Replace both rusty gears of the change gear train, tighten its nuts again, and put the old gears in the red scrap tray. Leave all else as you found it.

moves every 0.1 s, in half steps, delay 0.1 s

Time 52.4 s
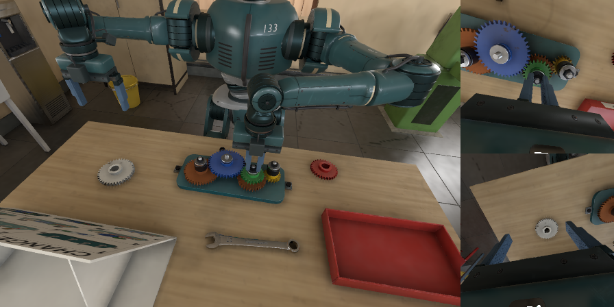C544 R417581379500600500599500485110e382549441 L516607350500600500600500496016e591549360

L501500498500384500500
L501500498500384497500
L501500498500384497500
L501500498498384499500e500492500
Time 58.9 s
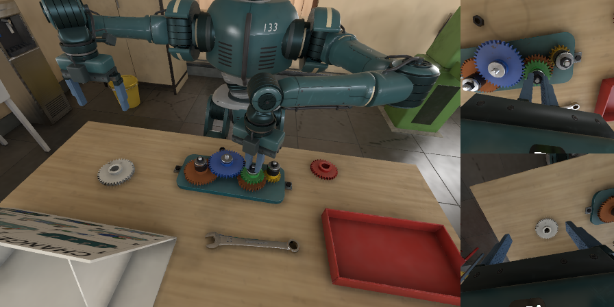C544 R417581379500600500599500485110e382549441 L516606350500600500594500466016e591550359

L501500498498386499500
L501500498498384499500e502490501
L501500498498386499500
L501500498498384499500
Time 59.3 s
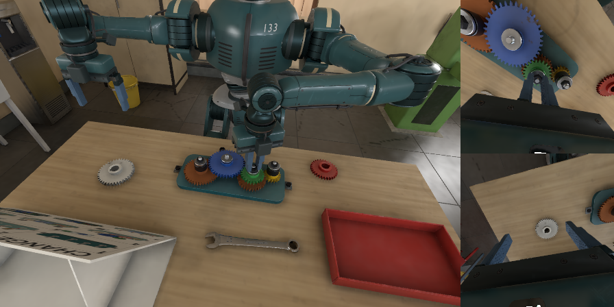C544 R417581379500600500599500485110e382549441 L516606350500600500592500538016e591549359

L501500498500386500500
L501500498500386500500
L501500498500384497500
L501500498500384497500
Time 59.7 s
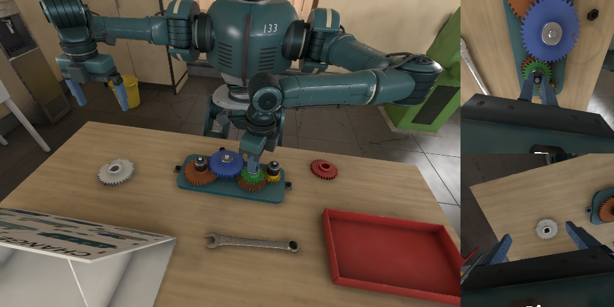C544 R417581379500600500599500485110e382549441 L516606350500600500534500594016e591548360

L501500498498386499500e502486501
L501500498498386499500
L501500498498386499500
L501500498498384499500
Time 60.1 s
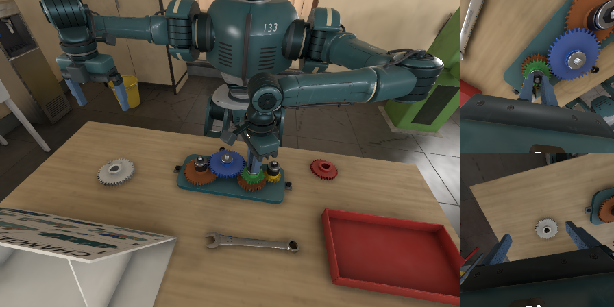C544 R417581379500600500599500485110e382549441 L516606350500600500453500588016e591547360

L501500498498386499500
L501500498498386499500
L501500498498386499500
L501500498500386500500e497490500
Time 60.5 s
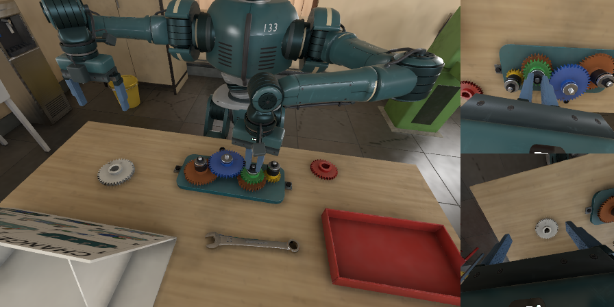C544 R417581379500600500599500485110e382549441 L516606350500600500403500524016e591546360

L501500498501388498500
L501500498500386497500
L501500498500386497500
L501500498498386499500
